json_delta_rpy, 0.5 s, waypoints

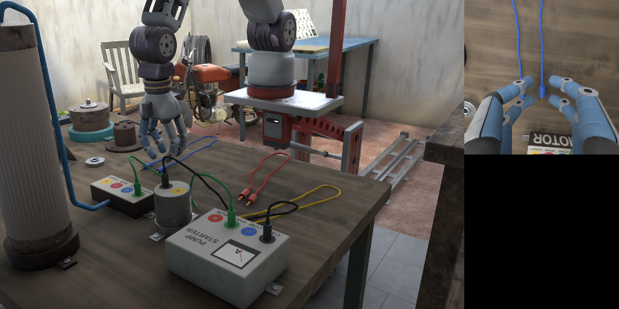R 802 36 45, -5 -1 -100, -15 99 0, 24, tips 18 -20 146, 18 20 147, -18 20 147, -18 -20 147. Camera 1405 703 395, -73 -57 -38, -61 80 -1

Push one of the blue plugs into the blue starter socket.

{"arm": {"position": {"x": -2.1, "y": 0.2, "z": -30.2}, "rotation": {"roll": 0.0, "pitch": 0.5, "yaw": -1.0}, "grip": 0.12, "thumb": {"thumb_x": 0.0, "thumb_y": 4.1, "thumb_z": 0.0}, "index": {"index_x": 0.0, "index_y": -5.0, "index_z": 0.0}, "middle": {"middle_x": 0.0, "middle_y": -5.1, "middle_z": 0.0}, "ring": {"ring_x": 0.0, "ring_y": 6.0, "ring_z": 0.0}}}
